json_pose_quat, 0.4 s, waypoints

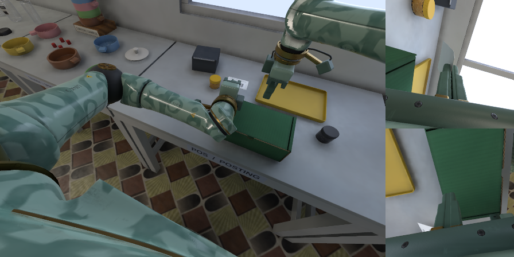R 596 -13 151, 0 1 -100, -100 -2 0, 0. L 598 100 145, 98 10 -19, 19 2 98, 0. Base. Camera 156 32 500, 52 25 -82, 44 -90 0
{"right": {"position": [0.596, -0.013, 0.151], "rotation": [0.004, -0.714, 0.700, 0.003], "gripper": 0.000}, "left": {"position": [0.598, 0.100, 0.145], "rotation": [0.426, 0.520, 0.571, 0.471], "gripper": 0.000}, "base": [0.000, 0.000, 0.000]}

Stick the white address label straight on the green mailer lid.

{"right": {"position": [0.597, -0.012, 0.150]}, "left": {"position": [0.525, 0.013, 0.134], "rotation": [0.433, 0.540, 0.559, 0.456], "gripper": 0.003}}
